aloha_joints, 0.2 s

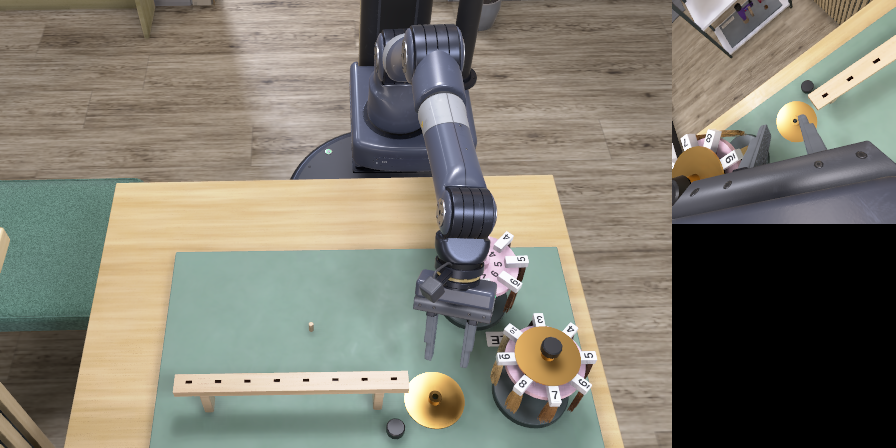R joints -3 54 30 -6 64 -157, 795 12 140, 54 -7 -84, -30 -95 -11, 42. Torso joints 268. Base. Camera 1304 -160 1144, -60 1 -80, 1 100 0
[-0.046, 0.941, 0.524, -0.110, 1.109, -2.742, 0.38, 0.268, 0.000, 0.000, 0.000]

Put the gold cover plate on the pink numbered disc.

[-0.047, 0.946, 0.529, -0.116, 1.098, -2.771, 0.38, 0.268, 0.000, 0.000, 0.000]
